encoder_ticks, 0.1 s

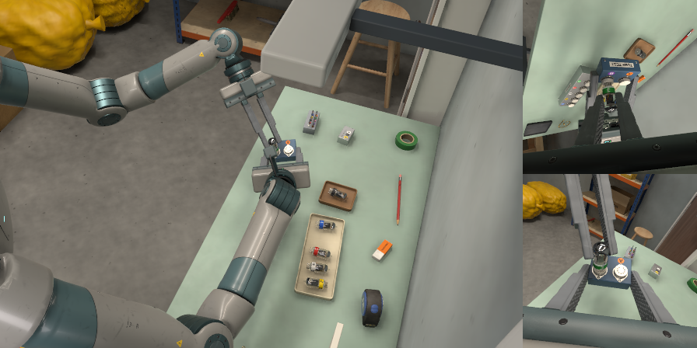R joints 41 15 -47 82 -117 40 -39, 744 86 963, 45 78 -43, 89 -41 19, 69. L joints 41 16 -15 82 -113 92 106, 717 101 1010, 16 -73 -67, 96 -4 27, 20. Torso joints 826. Camera 275 -699 1942, 30 58 -76, 91 -42 4
2513,2218,1514,2976,722,2508,1599,69,2517,2229,1877,2984,759,3092,3259,20,826

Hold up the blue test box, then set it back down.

2514,2221,1516,2979,739,2509,1591,59,2519,2229,1870,2982,749,3091,3258,0,826
